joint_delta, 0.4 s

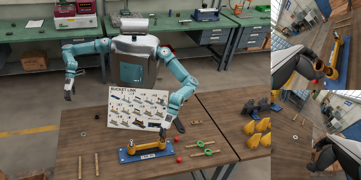R joints 76 69 -67 114 60 -68 42, 519 -316 201, 1 0 -100, 100 9 1, 57, tips 15 11 124, 24 83 126, 7 83 125. L joints 63 52 -42 82 61 -69 12, 610 373 177, -1 -3 -100, -99 13 1, 38, tips 14 -16 124, 24 -69 126, 6 -69 125. Torso joints 306. Base. Camera 1408 439 1118, -75 -24 -62, -31 95 2

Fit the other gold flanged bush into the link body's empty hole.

R500500500500500500500499t500500500i500500500m500501501 L481508478501500539507485t501479496i499511497m500509497 B500500500
